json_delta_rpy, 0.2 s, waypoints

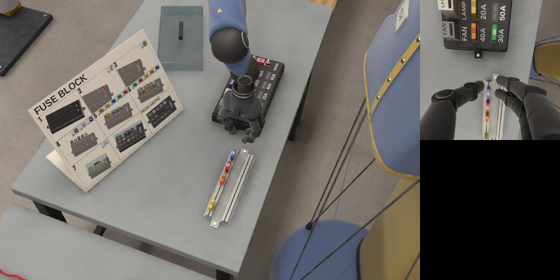R 458 -123 93, 0 0 -100, -96 27 0, 22, tips 0 -23 177, 15 22 178, -15 21 178. Base. Camera 462 738 1251, 6 -58 -81, -99 -10 0

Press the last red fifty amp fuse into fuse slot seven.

{"arm": {"position": {"x": 14.2, "y": 47.0, "z": -5.9}, "rotation": {"roll": 0.1, "pitch": -0.4, "yaw": 0.6}, "thumb": {"thumb_x": 0.0, "thumb_y": 0.5, "thumb_z": -0.1}, "index": {"index_x": 0.0, "index_y": 0.3, "index_z": 0.0}, "middle": {"middle_x": 0.0, "middle_y": -0.5, "middle_z": -0.1}}}
